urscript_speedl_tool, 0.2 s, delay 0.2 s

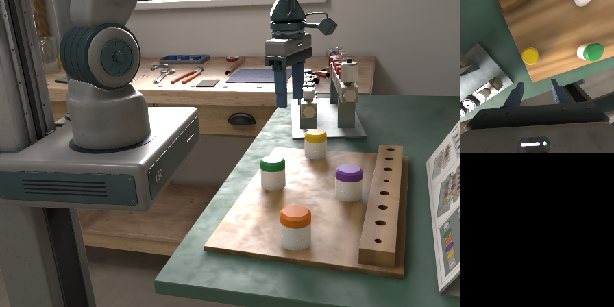R 106 264 976, 1 100 1, -57 1 -82, 56. Base. Camera 397, -2 36 93, 100 6 0

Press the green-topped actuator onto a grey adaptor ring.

speedl(in_tool([0.038, 0.246, 0.072, 0.01, 0.02, -0.55]), a=5)
rq_move(126)
set_base([0.000, 0.000, 0.00])
